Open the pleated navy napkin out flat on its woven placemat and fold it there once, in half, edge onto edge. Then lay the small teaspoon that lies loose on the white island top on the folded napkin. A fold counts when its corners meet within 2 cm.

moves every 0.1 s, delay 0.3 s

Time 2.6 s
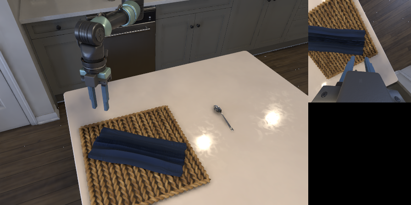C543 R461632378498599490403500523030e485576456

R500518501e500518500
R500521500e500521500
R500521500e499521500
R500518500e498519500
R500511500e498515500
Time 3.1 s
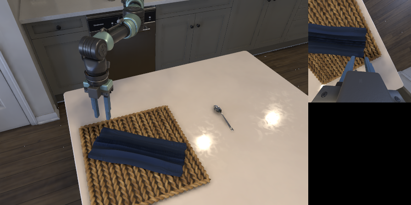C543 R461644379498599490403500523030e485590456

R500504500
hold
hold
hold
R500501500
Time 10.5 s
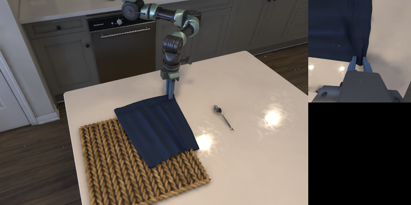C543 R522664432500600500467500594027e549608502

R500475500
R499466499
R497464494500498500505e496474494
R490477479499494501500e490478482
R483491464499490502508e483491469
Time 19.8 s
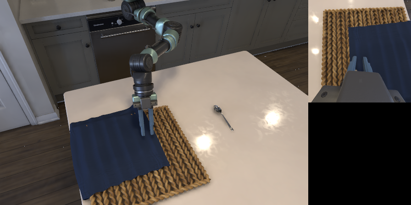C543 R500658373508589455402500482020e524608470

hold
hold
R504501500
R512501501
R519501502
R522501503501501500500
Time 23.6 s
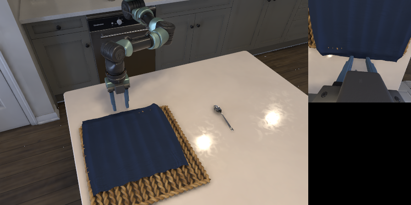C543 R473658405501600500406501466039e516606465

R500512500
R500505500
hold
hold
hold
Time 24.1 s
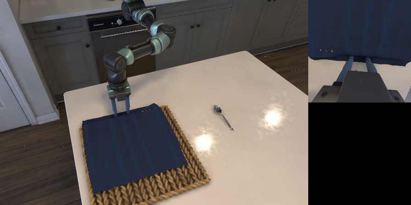C543 R473665406500600500406500467039e517610466

R500502500
R500503500
hold
R500503500501500500493
R500503499
R501504498500500500493
R501503498500500500493
hold
R500503500500500500493
R500503500
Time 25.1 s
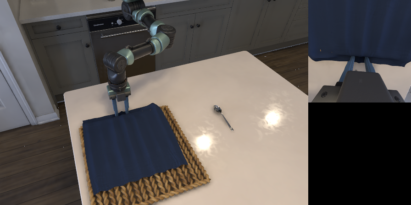C543 R473665405500600500406500467031e517610466

R500503500500500500493
hold
R500503500500500500496
hold
R499503500500500500497
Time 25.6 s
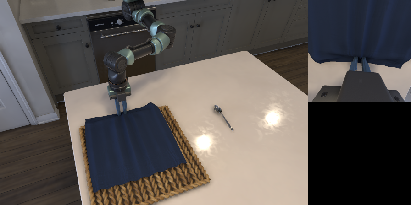C543 R473665405500600500406500467012e517610466

hold
hold
hold
R502489499503499499497
R505475497506498498500
R507463496507498497500e483474492
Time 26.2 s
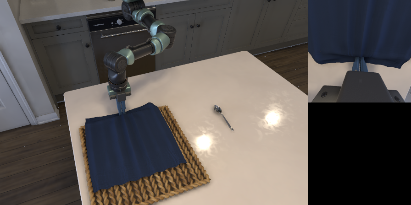C543 R473665405500600500406500467002e517610466

R504459497507498497500e480465493
R489465495504498498500e474470491
R472473493502498499500e467480491
R464477493500499499500e463487489
R462479494499499499500e463490492
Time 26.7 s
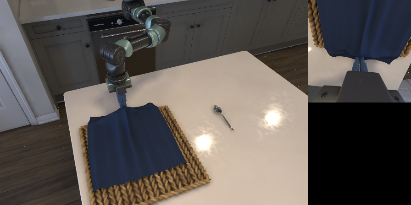C543 R475651404503599510407507464002e509599462

R461480494499498499500e458488494
R465482495500498500500
R488492506501501504500
R513502518503505507500e540501506
R530507522504506509500e555498512
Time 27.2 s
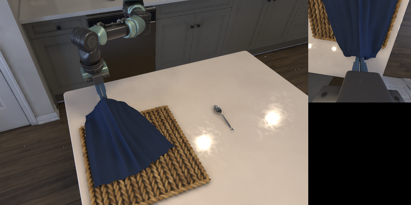C543 R456638400505599511408509462002e488591458

R536509522503505509500e556499516
R540509516501505509500e552504519
R543507510499505509500e545508519
R544506507498504508500e539510519
R543507506497504508500e536511521
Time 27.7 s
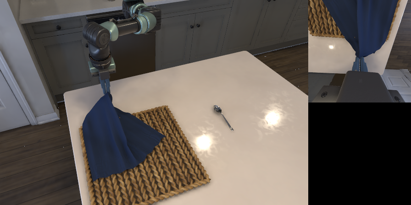C543 R463638408494599515405499468002e505590462

R542510506497504508500e533512523
R541513507498505509500
R540517506498505510500
R537521505497505511500
R532526504497505512500
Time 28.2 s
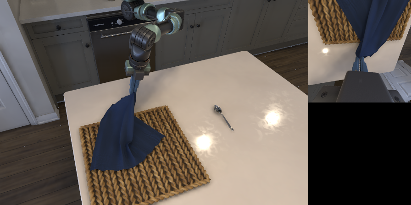C543 R487642412479597512404482477002e527595474

R525528504497506512500
R519525504498505510500
R515518504499503507500
R515510505e504504506
R516505505e504499505
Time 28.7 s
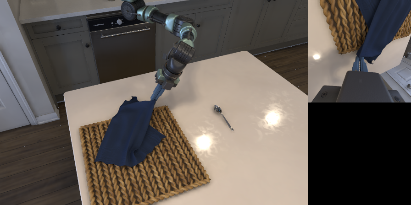C543 R506655415459591510409460488002e537608483

R517502505e504498507
R515502505
R509501503500500500500
R503501501
hold
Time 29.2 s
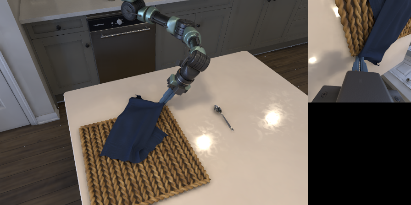C543 R514660418454588510412454491002e539612486

R500500500
R500500500500500500517
hold
hold
hold
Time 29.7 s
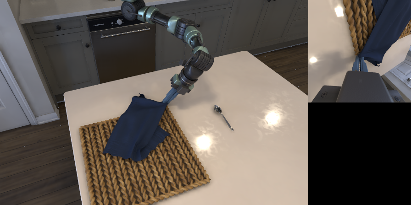C543 R517661419454588510412454491002e540612487

R501498500
R505488499
R508478497499500500504
R508475492498499498500
R504478486497497496506
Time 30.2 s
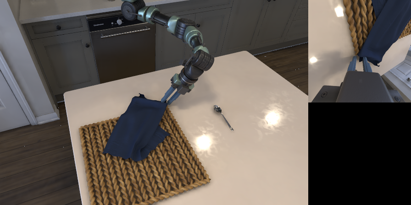C543 R517660419454588510412454491019e540612487

R495487478494495493500
R488495471491493490500
R485498467489492489500e498492498
R484499467489492489505e496491495
R484500467490492490500e493493493
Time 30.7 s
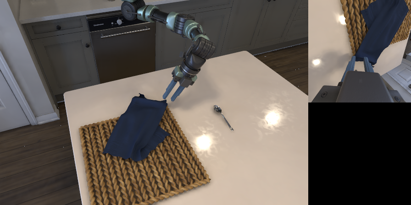C543 R518650411461592501409461489026e538605484

R485499467490492490500
R485498467489492489500
R485498467489492489505
R485498468489491489500
R485498468489491489500
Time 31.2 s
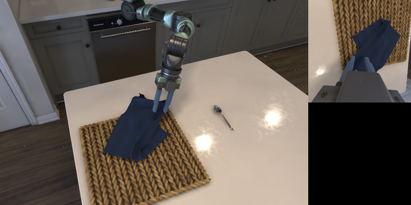C543 R510649392482596478404478481031e534601480

R485497468489492489500
R486497468490492489504
R486498467490492489500e471494481
R486500466490493490500e467495480
R489505465494496494500
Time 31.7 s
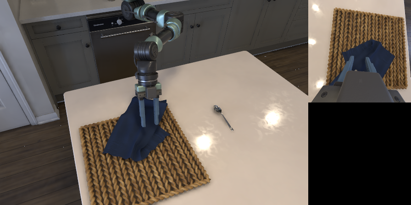C543 R501648374508590458405493468040e525598472

R493510465497498498500
R496512471
R497510480
R499505490
hold
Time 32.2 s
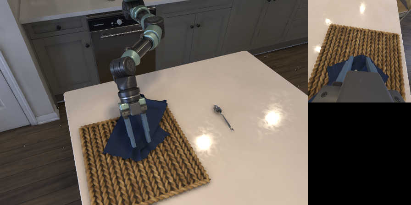C543 R495650355522583449408500460040e505599461

hold
hold
hold
R500509500501500500500
R500517500502500500500
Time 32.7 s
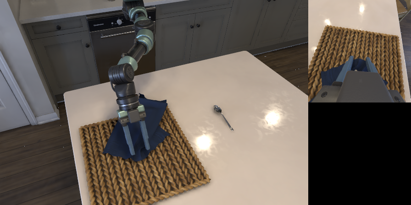C543 R495652351522583449408500460040e496601458

R500518500
R499515500
R500513501
R500510500
R500506500
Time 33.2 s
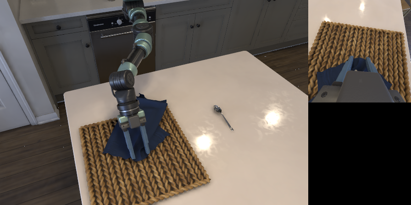C543 R495658351522584450408500460040e494604457

hold
R500504500
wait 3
R500503501
hold
R500503501501500500493
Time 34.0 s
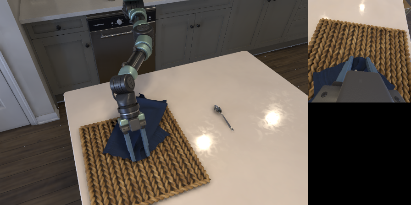C543 R495661351522583450408500460040e494606457

R499503502
R499503502501500500493
hold
R500504501501500500493
hold
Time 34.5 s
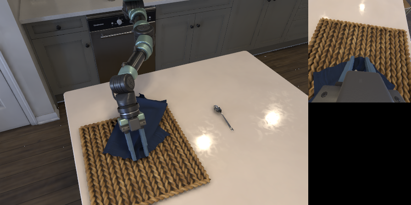C543 R494661352522584450408500460027e495606457

R501504501501500500493
hold
R500504501500500500495
hold
R501504501501499501497
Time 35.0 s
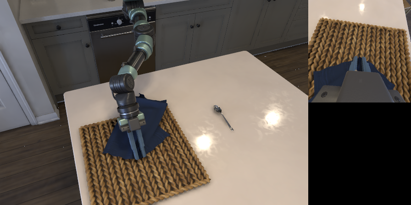C543 R494661352522584450408500460013e495606457

hold
R500504500501500500500
hold
R500504501501500500497
hold
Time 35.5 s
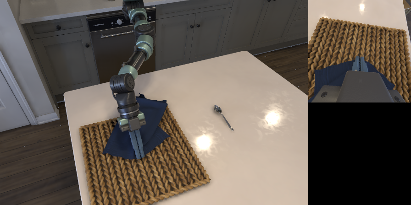C543 R494661352522584450408500460002e496606458

R500503500500501500500
R499499502499504500500
R498493503497508501500
R496486504494513502500
R494480506493517502500
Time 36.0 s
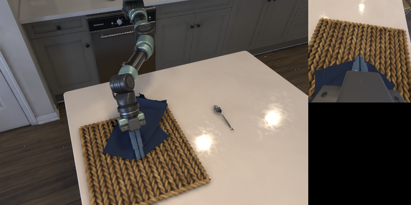C543 R494661352521583449408500461002e496606458

R493476507491520502500
R492474508490522502500e539496523
R492474508490523502500
R492474508490523502500
R491475509491523504500
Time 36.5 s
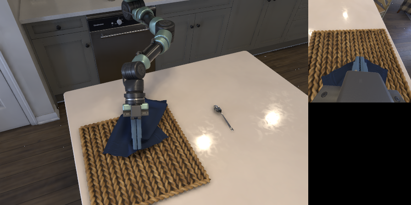C543 R491651355502576435401494491002e516605465

R490476510492523504500
R487476510492523505500
R485477511493523506500
R486478511494524506500
R486478511494524506500e492508493
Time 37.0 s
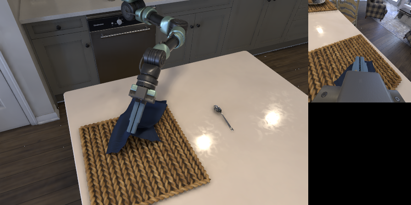C543 R486637360467562429407490535002e530608476

R485478512494524506500e489503492
R485478512493524506500
R486479509493521505500
R489483502495516504500
R498491485497501499500
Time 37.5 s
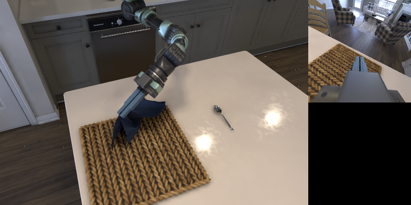C543 R477623367428547449437487577002e526613473

R508501467499486495500
R514507459500478493500
R518508460501477493500
R530507473502478495500e504492501
R544508486503480497500e515494509
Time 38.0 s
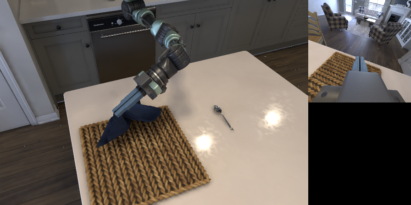C543 R478620357432546443433493574002e517608466

R551509493504481498500
R551509494504482498500
R550511495504482498500
R549513498505482499500
R547518503506484500500
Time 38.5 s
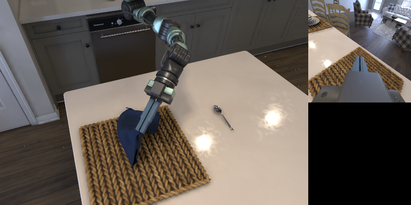C543 R498624348458554427412494547002e521605468

R543524507507485500500
R539530510508486501500
R535534510508487501500e507502505
R530539510507488501500
R523541509507490500500
